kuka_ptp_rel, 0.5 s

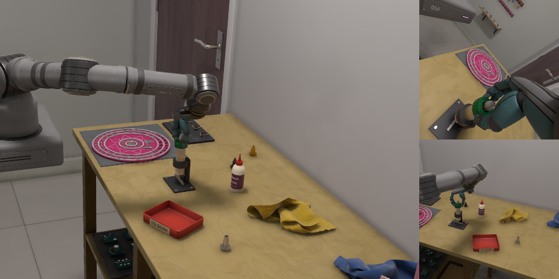R joints 65 75 72 61 -32 89 -103, 487 -182 936, 1 -1 -100, -4 100 -1, 30, tips 15 18 104, 21 62 105, 5 61 106. Torso joints 578. Base. Camera -108 -1623 1618, 39 83 -39, 91 -40 7

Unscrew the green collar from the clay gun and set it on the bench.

PTP_REL {A1 -0.73, A2 -0.24, A3 -0.20, A4 -0.89, A5 0.10, A6 1.33, A7 -1.20}
GRIP(15.5)
SET_thumb({thumb_x -1.2, thumb_y -0.8, thumb_z -0.1})
SET_middle({middle_x 1.0, middle_y -1.1, middle_z -0.6})
